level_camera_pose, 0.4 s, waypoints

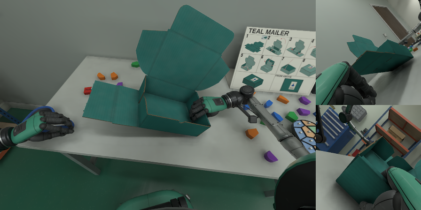R 174 481 314, -57 82 -7, -79 -57 -23, 4, tips 17 38 124, 21 58 125, 4 55 125, -12 53 121, -27 54 109. L -295 420 220, 66 67 33, -60 74 -31, 0, tips 14 -39 123, 21 -48 125, 4 -49 124, -12 -51 121, -28 -53 109. Base. Head -13 44. Camera 508, 2 78 63, 100 -3 0
R543620328443582493421443477004t500500500i500500500m500500500r500500500l500500500 L426605305566567533440574469000t500500500i500500500m500500500r500500500l500500500 B500500500 E500500

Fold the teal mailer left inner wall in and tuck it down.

R543620329443582493421443477000t500517494i499490497m501495497r501497498 Lt500496499i501499500r500499500
